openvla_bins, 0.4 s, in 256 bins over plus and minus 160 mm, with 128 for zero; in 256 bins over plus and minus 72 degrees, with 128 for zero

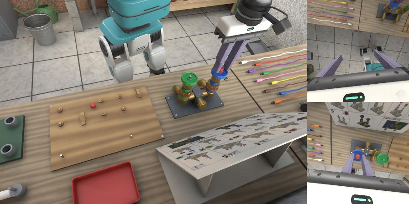R 222 -114 580, -6 56 83, -95 23 -22, 29. L 306 -469 638, -6 56 83, -82 45 -36, 128. Base. Camera 1429, 6 -56 -83

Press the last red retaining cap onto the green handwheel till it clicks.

125 122 117 128 129 130 57 128 128 128 128 128 128 255 128 128 128
